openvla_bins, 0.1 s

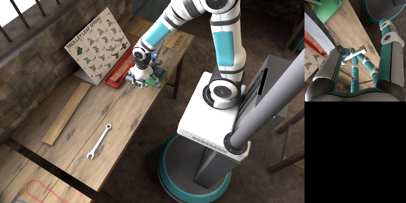R -55 -95 1097, -5 51 86, -45 76 -47, 8, tips 0 -13 146, 89 -29 145, 7 10 146, -7 9 146, -89 -29 145. Base. Camera 1923, 0 -53 -85

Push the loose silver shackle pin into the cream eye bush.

126 128 128 128 128 128 0 128 128 128 128 128 128 128 128 128 128 128 128 128 128 128 128 128 128
